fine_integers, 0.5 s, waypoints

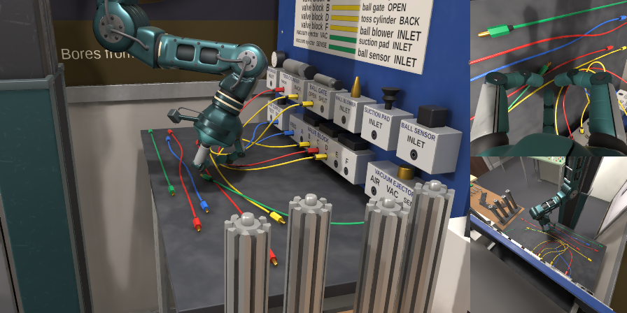R 229 -33 52, -7 52 -85, 69 64 34, 21, tips 0 -19 136, 17 10 136, -16 9 136. Base. Camera 55 -895 375, 25 91 -34, 97 -26 1
22936,-3254,5161,-10108,-26007,-6966,2147,0,-1868,13622,1686,974,13622,-1641,948,13647,0,0,0

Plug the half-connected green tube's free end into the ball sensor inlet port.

23312,-2834,303,-10424,-25314,-6256,1876,0,-1568,13622,1487,874,13623,-1442,848,13648,7,0,5
